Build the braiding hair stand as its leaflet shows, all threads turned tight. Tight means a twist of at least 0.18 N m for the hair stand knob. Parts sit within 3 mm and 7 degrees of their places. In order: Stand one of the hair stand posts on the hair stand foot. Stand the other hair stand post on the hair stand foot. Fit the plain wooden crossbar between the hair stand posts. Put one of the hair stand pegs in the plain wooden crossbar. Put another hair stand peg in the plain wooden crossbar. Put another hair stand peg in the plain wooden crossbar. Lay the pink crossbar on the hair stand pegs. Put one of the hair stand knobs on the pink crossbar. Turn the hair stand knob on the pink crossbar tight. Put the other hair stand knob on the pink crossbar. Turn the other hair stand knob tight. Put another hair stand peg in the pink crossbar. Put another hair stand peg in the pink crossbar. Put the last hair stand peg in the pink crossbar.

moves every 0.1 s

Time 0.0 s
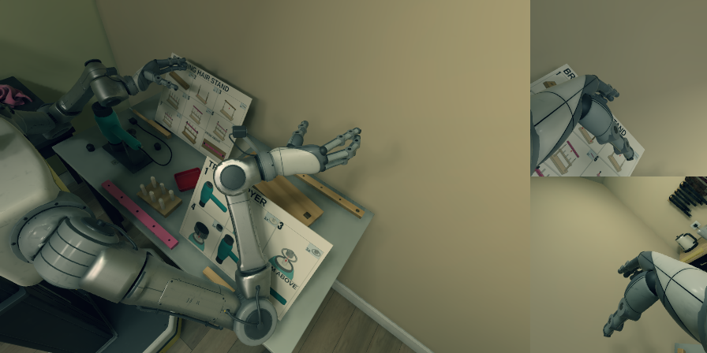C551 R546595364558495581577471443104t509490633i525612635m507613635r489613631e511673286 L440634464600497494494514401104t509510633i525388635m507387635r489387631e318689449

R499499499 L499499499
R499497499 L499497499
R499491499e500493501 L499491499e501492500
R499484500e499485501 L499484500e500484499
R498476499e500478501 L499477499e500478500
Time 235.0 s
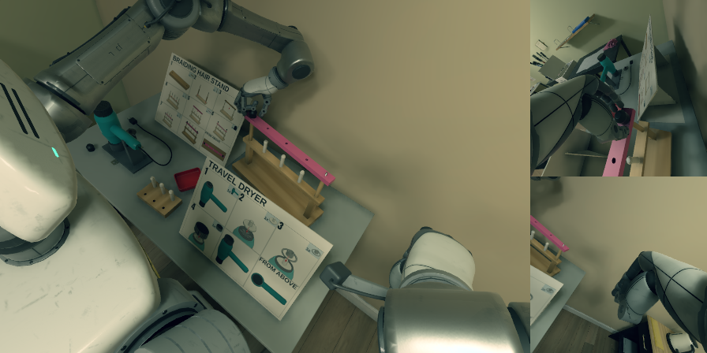C551 R562593285522597511562477575000t523548587i519551634m506547580r490543571e555582183 L506642432500600501599500488038t514476634i525422635m507422636r489456571e456560406

hold
hold
Lt501496500i500503500m500504500
Lt501495500i500505500m500505500
Lt501495500m500505500
Lt501496500i500505500m500506500
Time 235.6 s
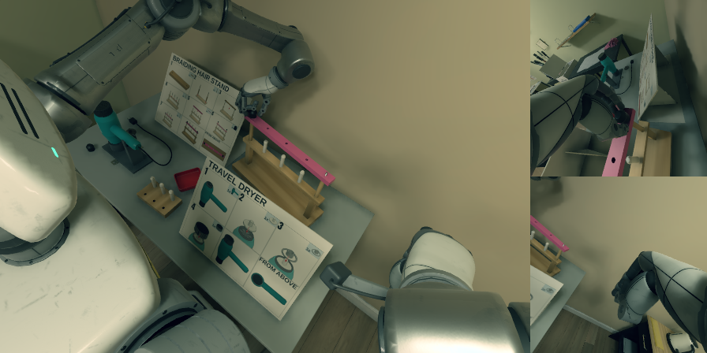C551 R562593285522597511562477575000t523548587i519551634m506547580r490543571e555582183 L506642432500600500599500488028t515471634i525427635m507427636r489456571e456560406

Lt501496500i500505500m500506500
Lt501496500i500505500m500506500
Lt501496500i500505500m500506500
Lt500501500i500505500m500501500
Lt500495498i500502499m500503498
Lt501488497i499504498m500505497r500500497
Lt502483495i499505498m500507497
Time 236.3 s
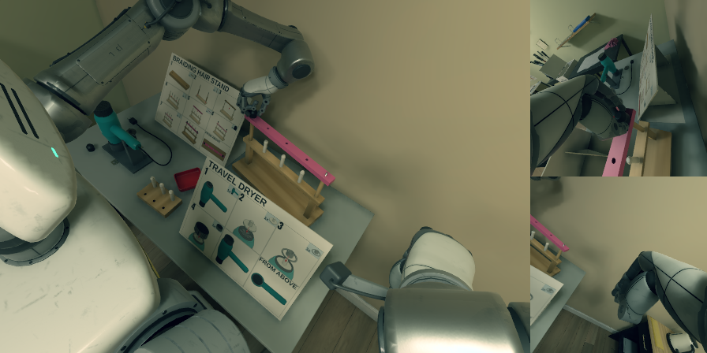C551 R562593285522597511562477575000t523548587i519551634m506547580r490543571e555582183 L506642432500600500599500488020t515469634i526433635m507433635r489456571e456560406

Lt501487497i499505499m500505498r500500497
L498499500500504500500t501488497m499506498r500500497
L498499500500512500500t501489497r500500497
L498499500500522500500t501489497i499506498r500500497
L498499500500532500500t501489497r500500497
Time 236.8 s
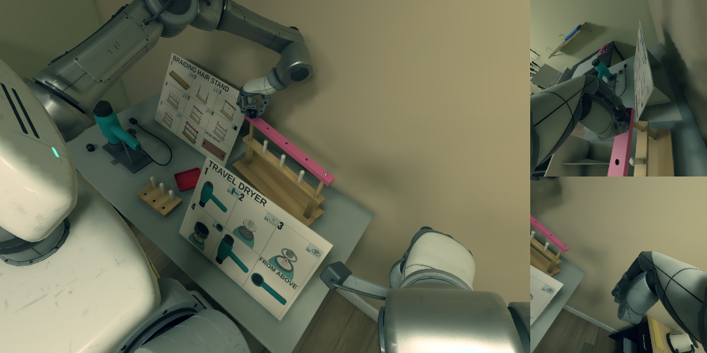C551 R563593285522597511562477575000t523548587i519551634m506547580r490543571e555582183 L506642432500600500596500472019t516468634i525432636m506434635r489456566e455558406

L498499500500541500500t501488497r500499497
L499498500500547499500t501486496i499507498m500506497r500499497
L499499500500550499500t501484496m500507497e476477502
L499499500500551500500t501483495i499508497m500508497r500499498
L498498500500552500500t501484495
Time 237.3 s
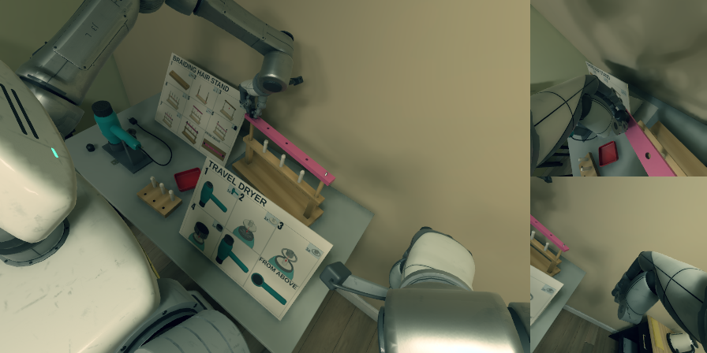C551 R562593285522597511562477575000t523548587i519551634m506547580r490543571e555582183 L506642432499600500535500406018t516467634i525433635m506434635r489455561e440545407

L499499500500552500500t501484495r500499499
L499499500500552499500t501484495r500499499e458494513
L499499500499551499500t501484496
L498499500499551499500t501484496
L498499500499551499500t501484496e453513518
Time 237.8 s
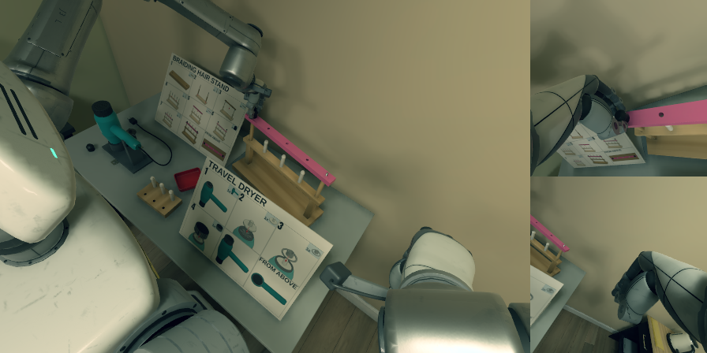C551 R562593285522597511562477575000t523548587i519551634m506547580r490543571e555582183 L507642432499600500454499411018t516467634i526433635m506434635r489454560e421544413

L498499500499549499500t501484495
L498500501499544498500t501484495
L499499502499535498500t500484495
L499499502499525498500t500484495
L499499501499515498500t500484495
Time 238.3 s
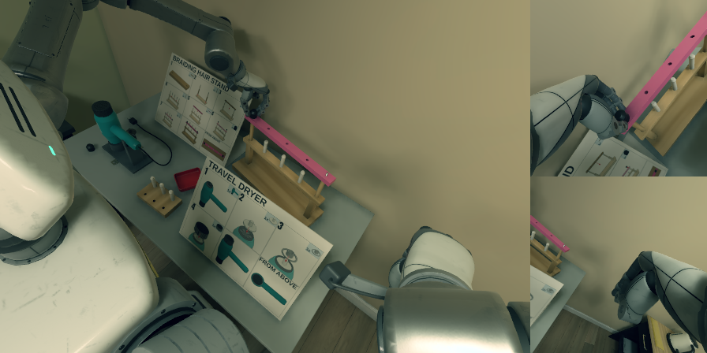C551 R562593286522597511562477575000t523548587i519551634m506547580r490543571e555582183 L507642432499600501407499463018t516467634i526432635m506434635r489454560e405556420

L499499500499507499500t500484495
L499499500t500487496i499507498m500507497
Lt500490497i499506499m500505498
Lt500489497
Lt500494499i499503499m500503499
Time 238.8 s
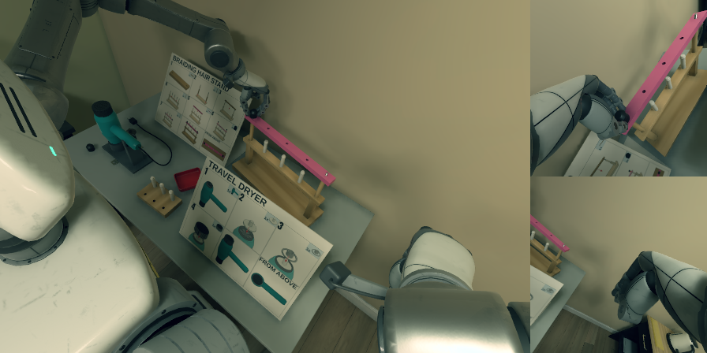C551 R562593285522597511562477575000t523548587i519551634m506547580r490543571e555582183 L507642432500600500405500469019t516468634i526432635m506434635r489454560e403559421

L499499499500498499500t500499500i500500499m500501500
L499499499500495499500t500500499i500499500m500499500
L499499499500490500500t500500499i500499500e510486494
L499499499499482500500i500499500m500499500
L499499499499472500500t500501500i500499500m500499500
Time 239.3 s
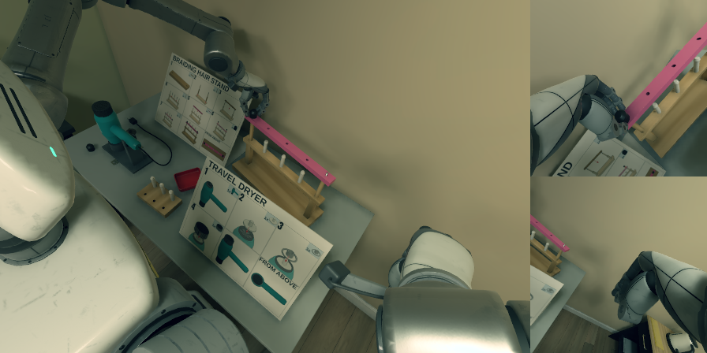C551 R562593286522597511563477575000t523548587i519551634m506547580r490543571e555582183 L507642432501600499413500451022t515470634i526431635m506432636r489454560e406554419

L499499499500462501500t499504501i500495500m500495500r500500501e532477487
L499498500501453501500t499508501i500492500m500490500r500502505
L500498501501447501500t499506500r500501506
L499498501501446501500r500501506
L499499500501446501500r500501506
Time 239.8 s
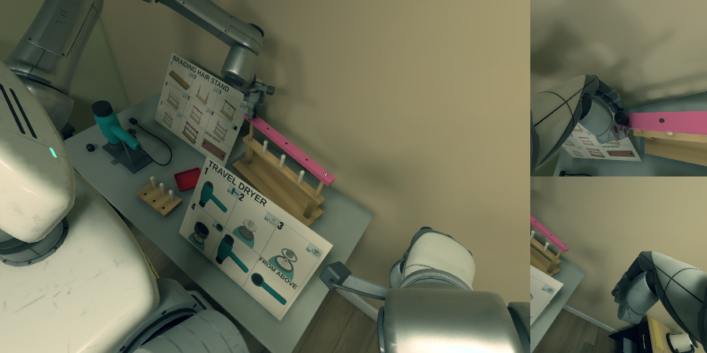C551 R563593285522597511563477575000t523548587i519551634m506547580r489543571e555582183 L507642432501600498481499402038t514476634i526423635m507422636r489455567e424545412

L498499500501446501500
L498499499500446502500r500501503e549509485
L498500499500446502500
L499500499500446502500r500500501
L498500499500446501500
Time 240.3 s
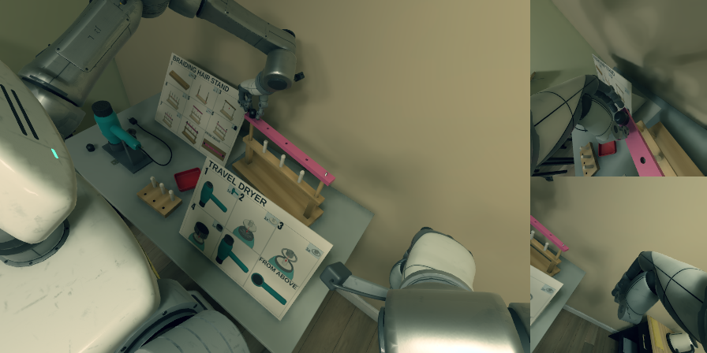C551 R563593285522597511563477575000t523548587i519551634m506547580r490543571e555582183 L507642432501600500570499428038t514477634i526422635m507422636r489456571e446550407

L498500499499450501500
L498500499499455501500
L498500499499464501500
L498500498500474500500
L498500499500484500500
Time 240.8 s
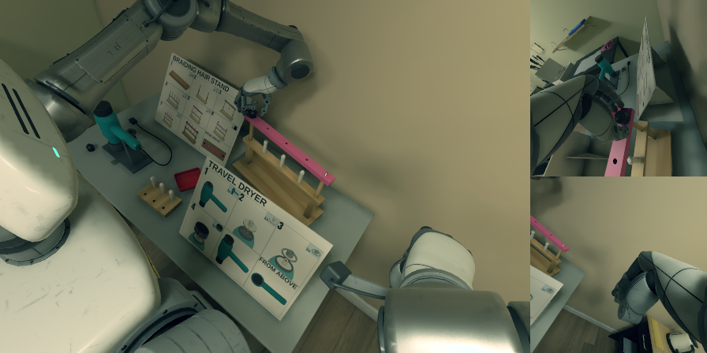C551 R562593285522597511562477575000t523548587i519551634m506547580r490543571e555582183 L506642432501600500599499486038t514477634i526422635m507422636r489456571e455561407

hold
hold
hold
Lt500499500i500501500m500503499
Lt501496500i500504500m500506499
hold
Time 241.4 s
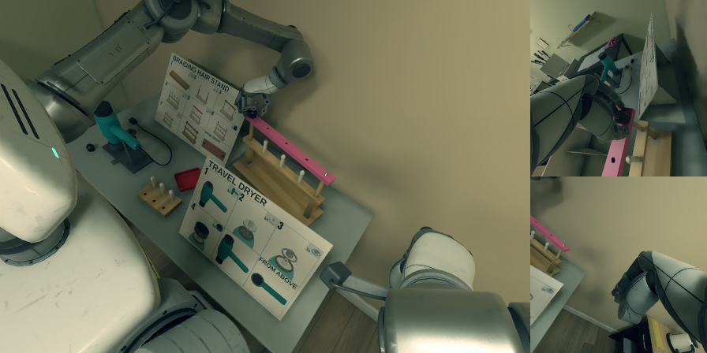C551 R562593285522597511562477575000t523548587i519551634m506547580r490543571e555582183 L506642432500600500599500489031t515474634i526426635m506427635r489456571e455562407

Lt501496500i500504500m500504500
Lt500497500i500504500m500504500
Lt500497500i500504500m500504500
Lt500497500i500504500m500504500
Lt501497500i500505500m500504500
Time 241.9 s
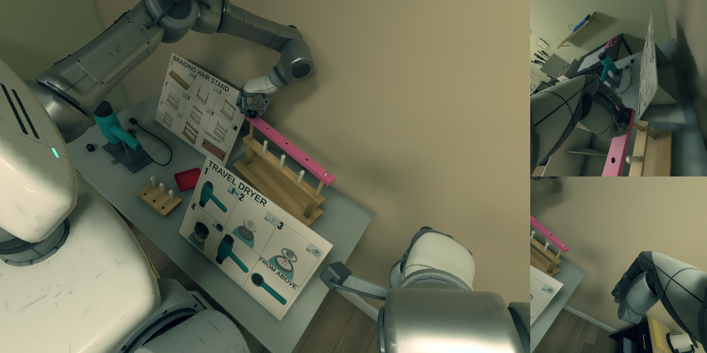C551 R562593285522597511562477575000t523548587i519551634m506547580r490543571e555582183 L506642432500600500599500489023t515470634i526431635m506432635r489456571e455562407

Lt501496500m500504500
Lt500501500i500505500m500499500
Lt500497499i500501499m500501499
Lt501490498i499504499m500504498r500500498
Lt502483496i499505498m500507498r500500497
Lt501488497m500506498r500500497
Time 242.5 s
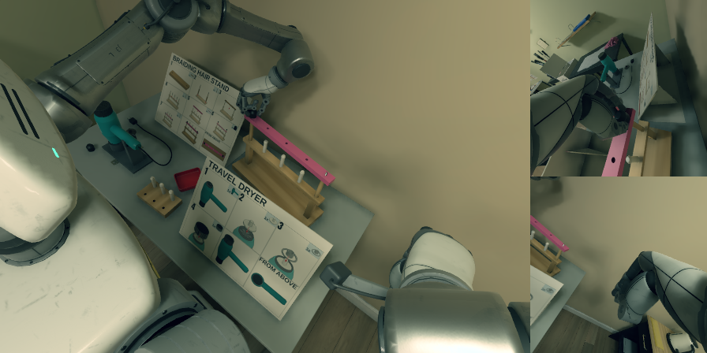C551 R562593285522597511562477575000t523548587i519551634m506547580r490543571e555582183 L506642432500600500599500489019t516468634i526433635m507433635r489456569e455562407

L499499499500501500500t501489497i499506498r500500497
L499499499500508500500t501489497i499507498m500507498r500500497
L498499500500516500500t501488497r500500497e499491497
L498499500500527499500t501488497r500500497
L498499500500537499500t501487496r500499497
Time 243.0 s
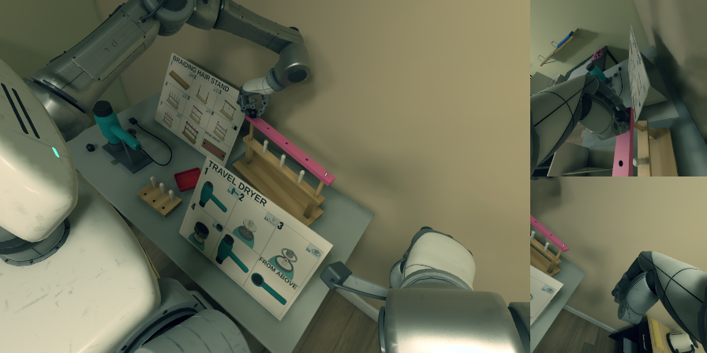C551 R563593285522597511562477575000t523548587i519551634m506547580r490543571e555582183 L506642432501600499592499461019t515468634i526434635m507434635r489456564e454558407

L498499500500545499500t501486496m499507497r500499497
L498499500500549500500t501484496i498508498r500499497e479476501
L499499500501551500500t501483495m500508496r500499498
L499499500501552499500t501483495m500507497
L499499500500551499500t501484495r500498499
